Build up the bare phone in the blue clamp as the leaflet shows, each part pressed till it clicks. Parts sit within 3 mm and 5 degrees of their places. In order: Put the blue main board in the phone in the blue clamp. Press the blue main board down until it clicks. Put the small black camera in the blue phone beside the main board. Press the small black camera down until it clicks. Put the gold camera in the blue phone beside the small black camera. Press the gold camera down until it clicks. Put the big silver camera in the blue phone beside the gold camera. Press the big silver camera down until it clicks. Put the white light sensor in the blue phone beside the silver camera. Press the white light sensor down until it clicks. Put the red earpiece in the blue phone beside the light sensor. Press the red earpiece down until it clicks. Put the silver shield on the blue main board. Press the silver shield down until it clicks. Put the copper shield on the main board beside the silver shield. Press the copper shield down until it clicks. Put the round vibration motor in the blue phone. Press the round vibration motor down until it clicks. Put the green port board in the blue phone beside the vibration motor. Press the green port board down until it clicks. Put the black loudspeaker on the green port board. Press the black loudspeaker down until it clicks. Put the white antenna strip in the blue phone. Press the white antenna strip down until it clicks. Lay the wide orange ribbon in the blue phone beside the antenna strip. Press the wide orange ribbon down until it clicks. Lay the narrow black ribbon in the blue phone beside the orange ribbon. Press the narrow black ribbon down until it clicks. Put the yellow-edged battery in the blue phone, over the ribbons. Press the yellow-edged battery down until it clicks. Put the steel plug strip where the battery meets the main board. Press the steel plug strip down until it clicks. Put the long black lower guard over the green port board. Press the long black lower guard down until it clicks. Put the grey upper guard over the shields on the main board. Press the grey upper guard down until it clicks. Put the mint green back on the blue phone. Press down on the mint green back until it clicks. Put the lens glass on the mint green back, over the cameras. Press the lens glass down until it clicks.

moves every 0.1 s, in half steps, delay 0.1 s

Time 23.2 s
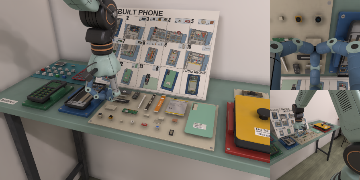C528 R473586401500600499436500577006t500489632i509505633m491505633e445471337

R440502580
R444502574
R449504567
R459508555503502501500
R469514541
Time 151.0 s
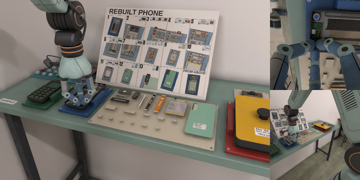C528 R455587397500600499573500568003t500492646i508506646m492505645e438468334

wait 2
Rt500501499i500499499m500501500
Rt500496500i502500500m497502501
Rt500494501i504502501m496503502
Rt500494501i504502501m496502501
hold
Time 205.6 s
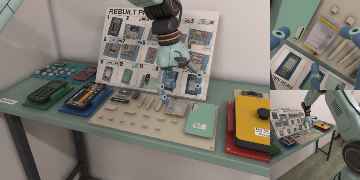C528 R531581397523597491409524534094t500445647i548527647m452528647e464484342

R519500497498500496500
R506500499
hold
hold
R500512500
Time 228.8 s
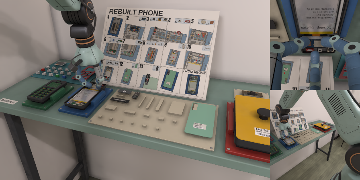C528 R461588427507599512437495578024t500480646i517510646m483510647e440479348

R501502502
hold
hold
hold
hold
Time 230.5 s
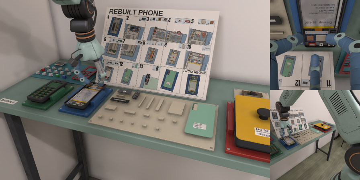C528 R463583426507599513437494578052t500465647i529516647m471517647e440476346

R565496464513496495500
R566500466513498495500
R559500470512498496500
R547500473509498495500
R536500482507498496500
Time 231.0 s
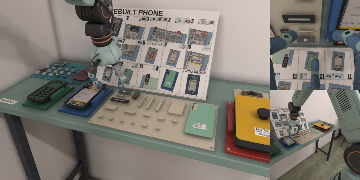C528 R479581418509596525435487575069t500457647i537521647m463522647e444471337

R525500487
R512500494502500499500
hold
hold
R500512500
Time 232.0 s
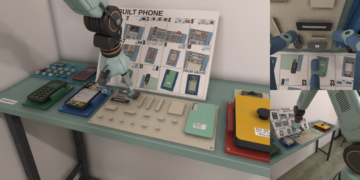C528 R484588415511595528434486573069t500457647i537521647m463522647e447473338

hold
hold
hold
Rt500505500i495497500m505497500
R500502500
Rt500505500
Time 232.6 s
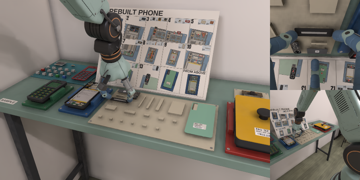C528 R484591415511595529434486573068t500458647i536521647m464521647e448474339

Ri496498499m503498499
hold
R500500500
hold
hold
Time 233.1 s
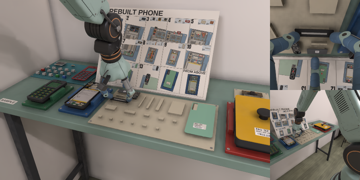C528 R484591415511595529434485573058t500462647i532519647m469518646e448474339

R499484498
R492468497
R470462491
R446464483500498500500
R423478477
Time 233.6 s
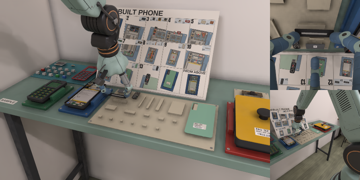C528 R482585414511595529434485574058t500462647i532519647m469518646e445471336

R408492471
R408498471
R416500473
R430504478
R443508482
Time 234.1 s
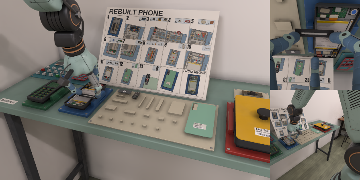C528 R459582407511595529433486573058t500462647i531519647m469518646e436464327

R465514489
R484518495
R496514500
hold
R500500500
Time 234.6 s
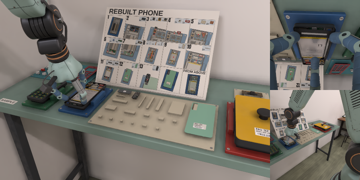C528 R451586404511595529433486573058t500462647i532519647m469518646e434463327

hold
hold
Rt500500499i500500499m499501500
Rt500498500i503501500m497502501
Rt500496500i504502500m495503500
Ri504502500
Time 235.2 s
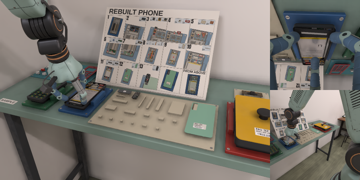C528 R450586404511595529433486573060t500461646i532519646m468519646e434463327

hold
hold
Rt500499500i502501500
R500498500498500501500t500499500i502501501
R503488501490500503500
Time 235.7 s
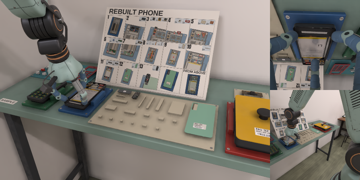C528 R450586404511595528433486573067t500458647i535521646m464521646e434463327

R501478502481500507500
R501476502480500508500
R501480502481498507500
R500488500
R500496500496500502500
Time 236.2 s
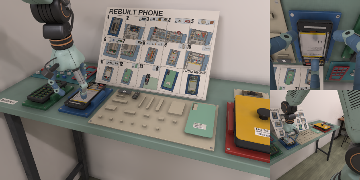C528 R451580404505599514433493574069t500458647i537522647m464521646e434464329

R500500500
hold
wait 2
Rt500512500i489494499m510494500
hold
Rt500501500i498498499m501499500
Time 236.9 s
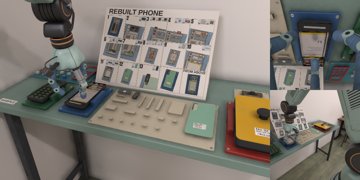C528 R451580404505599513433493574064t500460647i535521647m466520646e435464329

Rt500505498i493496498m506496498
Rt500502500i498499500m502499500
Rt500508499i493496499m508496499
Rt500509498i490494497m510494497
Rt500501500i499499500m501499500
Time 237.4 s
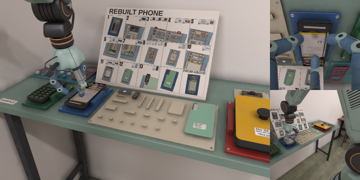C528 R451580404505599513433493574044t500470646i526515646m474515646e435464329

R500502500t500497502i503502502m496502502
R500508500t500495502
R500510500m497502501
R500510500
R500512500
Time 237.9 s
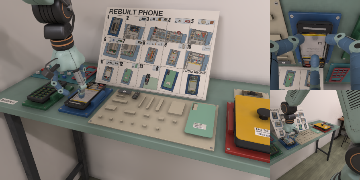C528 R451582404505599513433493574043t500470647i525515647m474515647e435465330

R500512500
R500512500
R500512500
R500512500
R500510500
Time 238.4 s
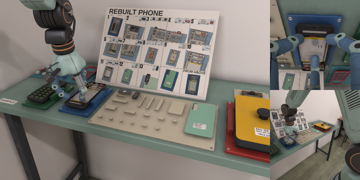C528 R451585404505599513433493574044t500470647i525515647m474515646e435466332

R500510500
R500512500
R500514500
R500518500
R500522500i501499500
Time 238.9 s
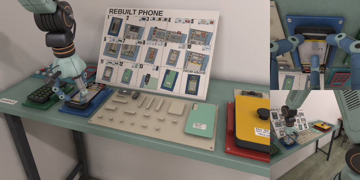C528 R451587404505599513433493574043t500471646i525516646m474515646e436466333

R499524498
R498528501
R498534501m502499500
R501502502500500500500t500503500i495495499m507496498
R498500501t500508499i490492498m512493496
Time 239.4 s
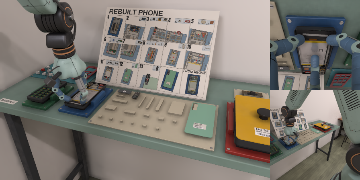C528 R451587404505599513433494574043t500471645i525517645m474515646e436467334

Rt500510497i488492496m512493495
Ri490494496
R500500500i495497498
Rt500501500
R500496500t500489504i513508505m487508505
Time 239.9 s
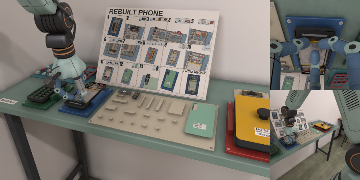C528 R451587404505599513433494574016t500481643i513507641m487507641e435467333

R499482498
R499472498
R500480500
hold
hold
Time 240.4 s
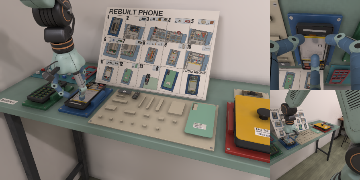C528 R451583404505599513433494574042t500471647i525515646m475515646e435465331

R500500500
R503498501t500496499i504502500m496502500
R511494508502502499500
R524490517504502498500t500497500
R546492528505500497500
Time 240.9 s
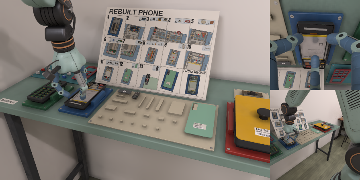C528 R452583405505599513434494575049t500468646i528516646m472516646e435465331

R564498541510500497500
R578500552512500496500
R585500555511500494500
R582500554511500494500
R576498551511500494500
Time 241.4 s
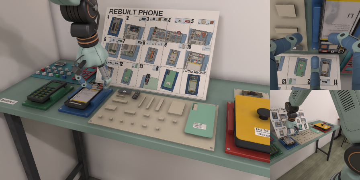C528 R470582417508598521433490574051t500467647i529517646m471517646e441470337

R567498542509500495500
R553500533507500496500
R537500524505500497500
R524500517505500497500
R514500509
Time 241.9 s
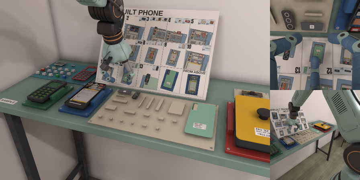C528 R486582428511596527433487573051t500467647i529517646m471517646e448477343

hold
hold
R500502500
R500512500
R498524501
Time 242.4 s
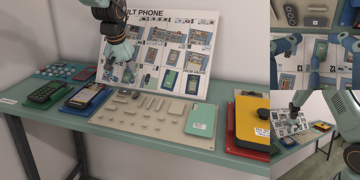C528 R488582429512595529433486573051t500467647i529517646m471517646e449477343

R498534501
R500536500
R500530500
R500522500
R500512500
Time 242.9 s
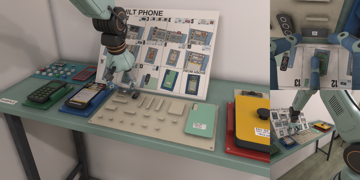C528 R488590429511595529433486573051t500467647i529517646m471517646e450480346

hold
hold
Rt500505500i496498500m504498500
hold
Ri496498500m504498500
Ri498499500m502499500
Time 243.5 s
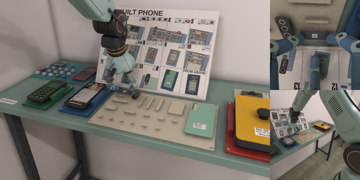C528 R488591429512595529433486573044t500471647i526516646m474515646e450481347

Rt500502500i498499500m502499500
hold
Rt500502499i498498499m502499499
hold
hold
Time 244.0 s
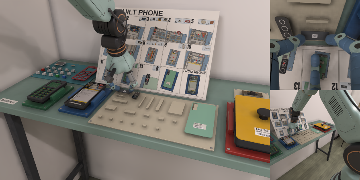C528 R488591429512595529433486573040t500472647i525515646m476514646e450481347

hold
R498484501
R492468502
R468460503501500502500
R442464505
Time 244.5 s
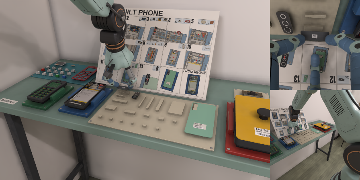C528 R486587429511595529433486573040t500472646i525515646m477514645e449479346

R420478507
R416494507
R426504509
R440510506
R463516503
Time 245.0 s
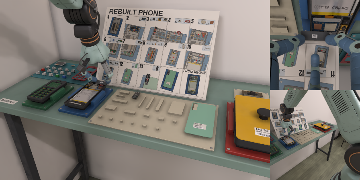C528 R466583431511595529433486573040t500472646i525515646m477514645e441475343

R485520501
R496514502
R500506500
hold
hold
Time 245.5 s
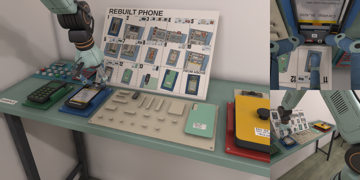C528 R463587431511595529433485573040t500472646i524515646m477514645e440475345

R500500500i499498500
Rt500501500i501499500m498501501
Rt500498500i503500500m496502501
Rt500496500i504501500m495503501
Rt500495500
Rt500495501
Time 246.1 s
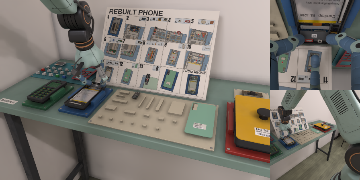C528 R463587431511595529433485573045t500470646i526515646m473516646e440475345

Rt500495501i502501501
Ri503501501m499500500
R502500499498498501500t500495501i503502501
R501488502488498504500t500495501
R501478502479500507500t500495501
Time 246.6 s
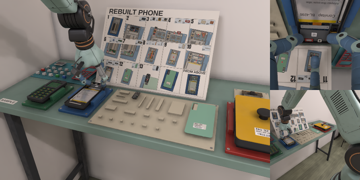C528 R463586431510596528432486572050t500467646i529516647m472516646e440475345

R501474502477500507500t500500501i500501500
R501476502481500507500t500502500i499499500
R500486500
Rt500502499
hold
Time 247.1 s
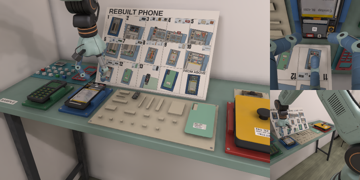C528 R463581431505599513433494574051t500466647i529517647m472516646e441479348

hold
Rt500506500i494497500m505497500
Rt500511500i490494500m510494500
Rt500504500i498499499m502499500
Rt500504499i493496498m506497498
Rt500504500i496498500m504498500
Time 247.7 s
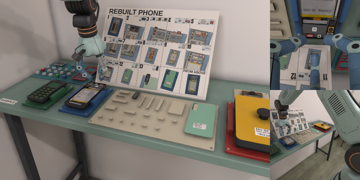C528 R463581431505599513433494574035t500475646i522513647m478513647e441478348

Rt500504499i495497499m505497499
Rt500507498i492495497m508495497
Rt500501500i499499500m501499500
Rt500503499i495498498m504498498
Rt500499501i501501501m499501501
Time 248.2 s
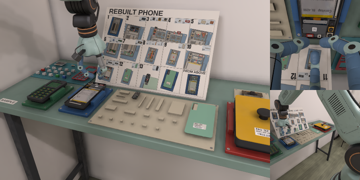C528 R463581431505599513433494574020t500481645i515508645m485509644e441478348

Rt500504499i495497498m505497498
R500506500t500499501i501500501m499501501
R500510500t500498501i504502502m497502502
R500512500
R500512500t500498501
R500512500
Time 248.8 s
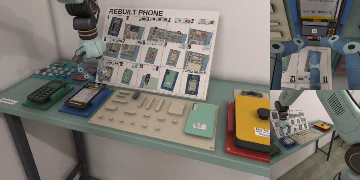C528 R463583431505599513433494574024t500480646i517510646m483510646e441479349

R501512497497498499500
R501510497
R500510500500500500500
R500512500
R500512500
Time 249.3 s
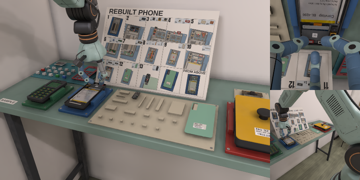C528 R463586431505599512433495574026t500479647i518510646m482510646e441480350

R500508500
R498504501500496500500
R498504501500494500500
R498504501500492500500
R500506500500494500500
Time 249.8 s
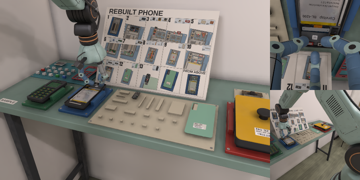C528 R463587431505599512430495572025t500479647i517510646m482510646e441481350

R500510500
R500514500i502500501
R500518500
R500524500
R499528503
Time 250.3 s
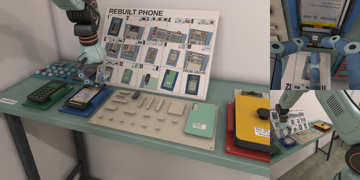C528 R463587431505599513429495570025t500479646i517511646m482510646e441481351

R498530501i503499502
R501502502t500498501i503500502
Rt500502499i498497499m504497498
Rt500507498i492494497m509494496
Rt500510496i488493494m512493494
